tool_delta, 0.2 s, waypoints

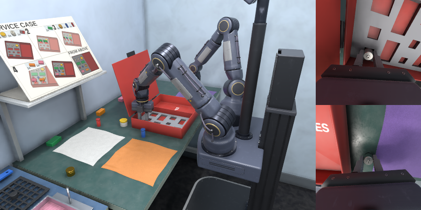R 227 628 1423, 0 100 0, 27 0 96, 27. L -95 623 1128, 0 100 0, 96 0 -28, 27. Base. Camera 657, -1 42 91, 100 3 0

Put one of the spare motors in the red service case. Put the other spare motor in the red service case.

R500500501500500500497 L500500500500500500497 B500500500
